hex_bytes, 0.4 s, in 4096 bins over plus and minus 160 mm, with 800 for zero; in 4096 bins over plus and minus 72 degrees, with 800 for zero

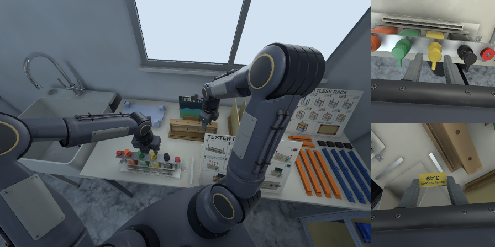R 109 591 446, 0 100 -1, 57 1 82, 47. L -164 622 308, 0 100 0, 100 0 -10, 36. Base. Head -25 52. Camera 798, 0 79 61, 100 0 0

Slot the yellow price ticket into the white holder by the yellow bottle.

8FF46C8027DD77E5DE9F656E4956F9800800800AB8800800800800800
